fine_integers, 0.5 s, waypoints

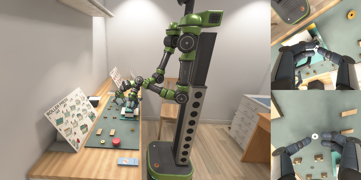R 565 -27 873, 0 0 -100, -99 13 0, 22, tips 0 -20 130, 12 19 130, -12 19 130. L 422 194 962, 1 0 -100, 57 82 0, 4, tips 0 12 129, 12 -9 131, -12 -9 131. Base. Camera 381 1142 1510, 2 -93 -37, -100 -4 3
56507,-2719,87349,20656,-23615,16,2242,0,-2017,12991,1152,1935,13027,-1151,1934,13026,42197,19444,96189,9347,29910,-7,377,0,1202,12920,1151,-864,13124,-1151,-906,13101,0,0,0

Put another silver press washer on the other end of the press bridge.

56515,-2660,85819,20682,-23638,13,2227,0,-1995,13011,1151,1923,13035,-1152,1923,13034,42199,19480,96224,9347,29908,-7,0,0,739,12654,1151,-550,13000,-1152,-575,12991,-9,-3,-5
